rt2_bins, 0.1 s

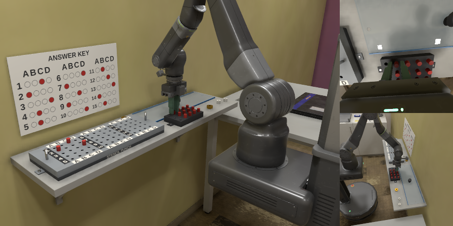R 511 -123 41, 0 0 -100, -1 -100 0, 21. Base. Camera -270 814 498, 61 -71 -36, -76 -65 1

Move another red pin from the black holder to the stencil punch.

0 128 128 128 128 128 128 238 128 128 128
